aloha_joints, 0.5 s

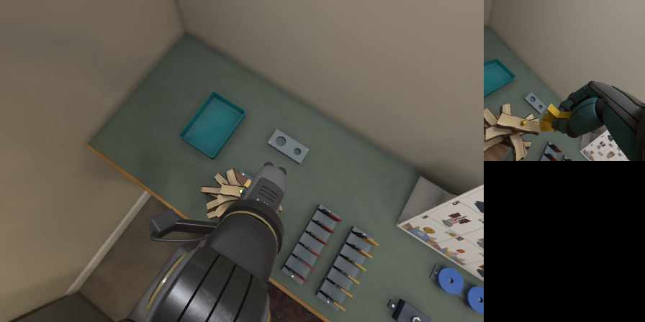R joints 19 -31 25 119 11 52 4, 378 109 380, 1 0 -100, 100 1 1, 7, tips 12 28 104, 17 47 105, 3 47 105. Torso joints 572. Base. Camera 333 113 729, 19 13 -97, 57 -82 0
[0.323, -0.543, 0.445, 2.073, 0.197, 0.914, 0.071, 0.08, 0.012, 0.028, 0.104, 0.017, 0.047, 0.105, 0.003, 0.047, 0.105, 0.572, 0.000, 0.000, 0.000]

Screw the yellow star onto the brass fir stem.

[0.288, -0.615, 0.433, 2.136, 0.212, 0.929, 0.085, 0.00, 0.014, 0.047, 0.097, 0.017, 0.035, 0.099, 0.004, 0.041, 0.102, 0.573, 0.000, 0.000, 0.000]
